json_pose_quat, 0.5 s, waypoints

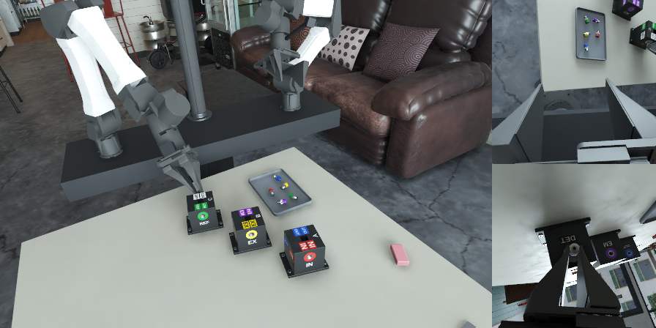R 362 -114 55, 69 14 -71, 16 93 34, 11. L 217 218 215, 57 -29 -77, 9 -91 40, 75. Camera 982 -200 522, -79 27 -55, 37 92 -8
{"right": {"position": [0.362, -0.114, 0.055], "rotation": [0.359, 0.138, 0.914, 0.130], "gripper": 0.011}, "left": {"position": [0.217, 0.218, 0.215], "rotation": [0.185, 0.934, 0.103, 0.286], "gripper": 0.075}}

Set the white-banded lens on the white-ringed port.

{"right": {"position": [0.368, -0.117, 0.052], "gripper": 0.001}}
